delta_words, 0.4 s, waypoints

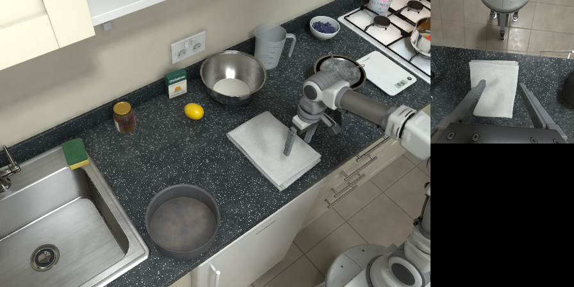R 286 898 672, 0 100 0, -80 0 -60, 75. Camera 1059, 4 80 60, 100 -5 0

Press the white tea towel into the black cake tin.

R right 19 down 60 away 30 ccw 2 close 18
